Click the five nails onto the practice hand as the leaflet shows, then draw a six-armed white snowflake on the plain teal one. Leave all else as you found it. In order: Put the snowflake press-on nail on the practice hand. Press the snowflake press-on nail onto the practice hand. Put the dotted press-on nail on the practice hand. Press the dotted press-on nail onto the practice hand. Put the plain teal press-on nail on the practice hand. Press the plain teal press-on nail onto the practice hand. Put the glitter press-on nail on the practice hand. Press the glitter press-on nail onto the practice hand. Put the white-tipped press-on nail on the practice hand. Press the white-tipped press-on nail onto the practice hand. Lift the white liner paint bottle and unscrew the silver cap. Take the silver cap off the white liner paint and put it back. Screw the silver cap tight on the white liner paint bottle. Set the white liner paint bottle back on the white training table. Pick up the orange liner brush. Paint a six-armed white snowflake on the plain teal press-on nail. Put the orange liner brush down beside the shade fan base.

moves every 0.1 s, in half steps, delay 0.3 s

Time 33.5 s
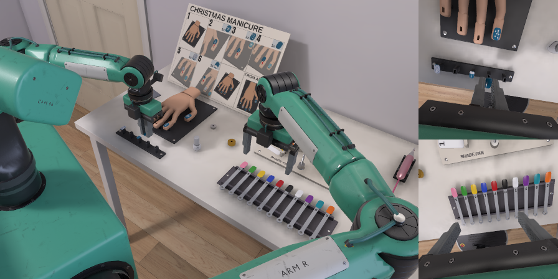C541 R538665415500600500580500440110e565614326 L454681464501600500580499439012e363629485

L517498559
L510498535
hold
hold
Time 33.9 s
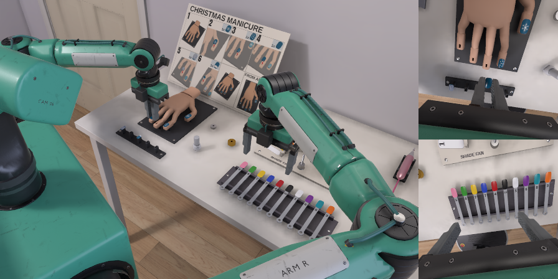C541 R538665415500600500580500440110e565614326 L457678480500600499580499440012e364629486

hold
L499518498
L499536498
L499538498
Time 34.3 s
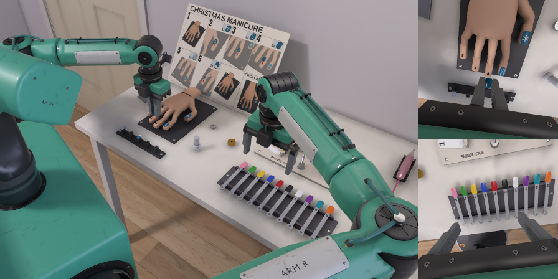C541 R538665415500600500580500440110e565614326 L458678483501600500580500439012e365629486

L501528497
L501518497
L499512498
L499510498
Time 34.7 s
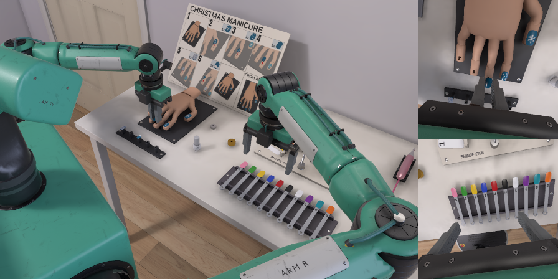C541 R538665415500600500580500440110e565614326 L458684483500600500580500439012e365630486

L499510498
L501506497
hold
hold
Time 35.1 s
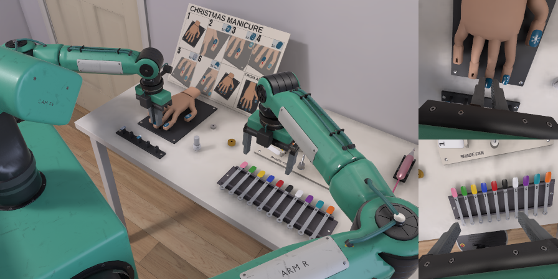C541 R538665415500600500580500440110e565614326 L458687483501600500580500439012e365631486

L499502498500500500506
L498498496
Le503496501
L500492496
L503484494
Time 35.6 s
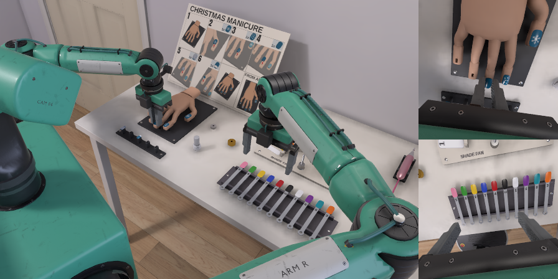C541 R538665415500600500580500440110e565614326 L458687483501600500580500439017e365631486

L507478492
L508482493
L503490496
hold
